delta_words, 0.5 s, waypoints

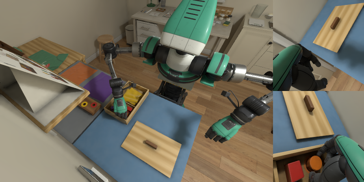R -97 709 391, -1 100 0, 22 0 -98, 26, tips 15 18 124, 15 74 125, 6 44 70, -10 41 62, -22 40 55. L 346 608 222, -1 100 0, 88 1 47, 18, tips 15 -24 124, 15 -70 126, 7 -43 74, -10 -40 66, -22 -39 59. Base. Camera 1534, -2 77 64, 100 3 0

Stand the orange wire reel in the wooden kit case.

R right 1 up 37 near 1 tipaway 0 open 1t500499500i500503500m500500504r500500503l501499504 L right 0 tipaway 0 open 1t499499500i500500500m500500500r500500500l500500500 B499500500
